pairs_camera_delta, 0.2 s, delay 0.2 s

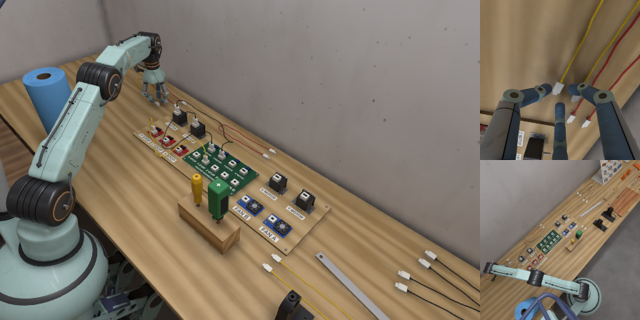R -361 -270 1408, -4 72 69, 85 -34 41, 31, tips 0 -23 147, 20 12 147, -20 12 146. Base. Camera 1679, 4 -73 -69

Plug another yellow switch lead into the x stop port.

position x=+0 y=+2 z=+2 rotation rx=+0.1 ry=-0.7 rz=-0.7 grip=-1 thumb thumb_x=+0 thumb_y=+0 thumb_z=-1 index index_x=+0 index_y=+0 index_z=+0 middle middle_x=+0 middle_y=+0 middle_z=+0
